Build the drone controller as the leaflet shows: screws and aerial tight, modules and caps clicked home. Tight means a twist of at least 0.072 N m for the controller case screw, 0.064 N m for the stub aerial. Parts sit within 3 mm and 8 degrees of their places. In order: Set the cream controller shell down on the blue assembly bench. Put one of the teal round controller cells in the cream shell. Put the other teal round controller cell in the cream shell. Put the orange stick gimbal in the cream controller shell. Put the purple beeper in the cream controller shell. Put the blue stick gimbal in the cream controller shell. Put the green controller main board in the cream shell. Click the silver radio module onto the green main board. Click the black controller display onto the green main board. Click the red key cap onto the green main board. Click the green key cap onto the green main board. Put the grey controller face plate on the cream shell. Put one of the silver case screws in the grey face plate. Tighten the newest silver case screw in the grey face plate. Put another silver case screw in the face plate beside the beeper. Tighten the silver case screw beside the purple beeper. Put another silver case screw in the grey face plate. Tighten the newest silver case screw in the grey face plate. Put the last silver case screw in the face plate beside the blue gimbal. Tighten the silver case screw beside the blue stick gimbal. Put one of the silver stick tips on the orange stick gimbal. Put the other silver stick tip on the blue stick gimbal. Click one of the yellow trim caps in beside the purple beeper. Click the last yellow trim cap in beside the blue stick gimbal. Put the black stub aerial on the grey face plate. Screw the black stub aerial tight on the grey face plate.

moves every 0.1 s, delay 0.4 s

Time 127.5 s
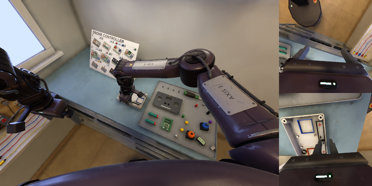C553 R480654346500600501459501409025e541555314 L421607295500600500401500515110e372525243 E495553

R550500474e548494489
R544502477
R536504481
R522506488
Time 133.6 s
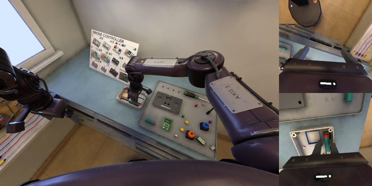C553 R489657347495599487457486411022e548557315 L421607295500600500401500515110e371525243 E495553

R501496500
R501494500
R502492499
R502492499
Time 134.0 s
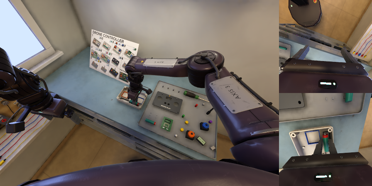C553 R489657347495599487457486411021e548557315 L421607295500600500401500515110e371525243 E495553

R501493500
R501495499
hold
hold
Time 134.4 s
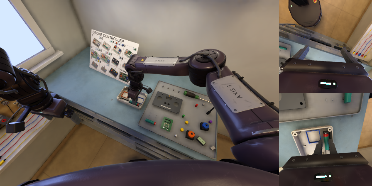C553 R490655347495599487457486411021e548556315 L421607295500600500401500515110e371525243 E495553

hold
R503493496501493501500
R505487493502484502500
R510488489503471503500
R513492484503458504509e513480501
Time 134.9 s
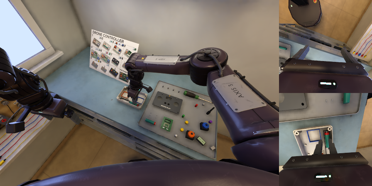C553 R490653347495599487457486411021e549555315 L421607295500600500401500515110e371525243 E495553

R514496482504453504500
R514498481504452504500
R514499481503451504500
R515499482503451504500e509482497
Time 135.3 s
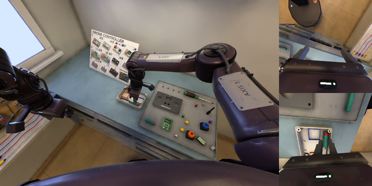C553 R492650345495599489482488402021e553551315 L421607295500600500401500515110e371525243 E495553

R515500481504450503500
R514499481504451503500
R514499481503451502500
R515500481503451502500e509492497
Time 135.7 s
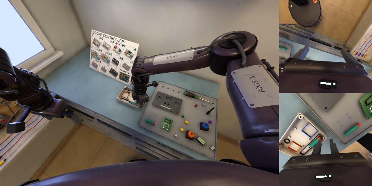C553 R497649337497600491553494416030e559543315 L421607295500600500401500515110e371525243 E495553

R514500481502451502500e509492497
R515499482502451501500e510496498
R514499482503450501500e511500498
R514501481503451500500e512501498
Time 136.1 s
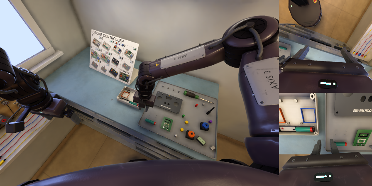C553 R504648329498600495597501476030e563535313 L421606295500600500401500515110e371525243 E495553

R513502483502456500500e510503498
R511504486501462500500e510507499
R508508490501475500500e505512501
R504511494500488500500e502512502
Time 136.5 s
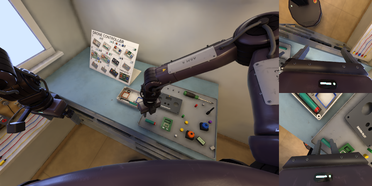C553 R510649321499600497586502550030e568533312 L421607295500600500401500515110e371525243 E495553

R502507498500495500500e501508501
hold
hold
hold
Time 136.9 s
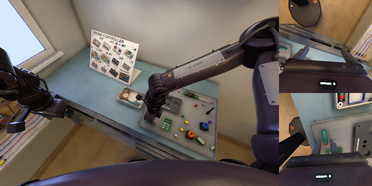C553 R514651315500600500547500588030e572536312 L421607295500600500401500515110e371525243 E495553

R500507499e501511502
R500514499500499500500e501519503
R501515499e502520502
R501512500e502515501
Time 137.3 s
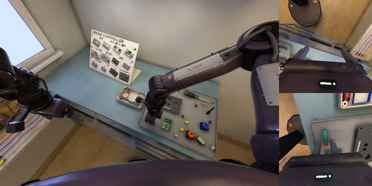C553 R514653315500600500543500590030e573537312 L421607295500600500401500515110e371525243 E495553

R501506499e502510500
Re501503500
hold
R501500499501500500471
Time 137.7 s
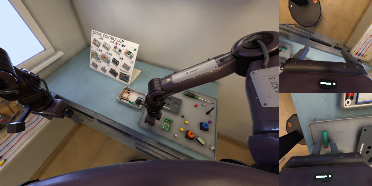C553 R514658315500600500542500591030e573544312 L421607295500600500401500515110e371525243 E495553

hold
hold
hold
hold
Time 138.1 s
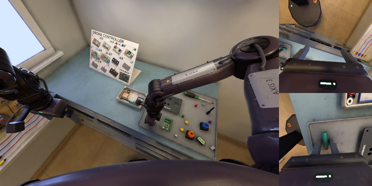C553 R514659315500600500542500591030e574546312 L421607295500600500401500515110e371525243 E495553

R501499499
hold
hold
R501488499
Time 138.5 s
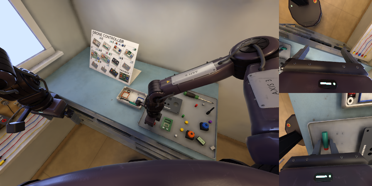C553 R514660315500600500542500591020e574546312 L421607295500600500401500515110e371525243 E495553

R501478499
R501477499
R501482499
R501490499
hold
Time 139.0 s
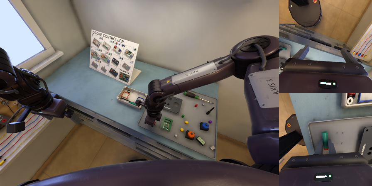C553 R514658314500600500542500591017e574545312 L421607295500600500401500515110e371525243 E495553

hold
hold
B500501499
B503507495
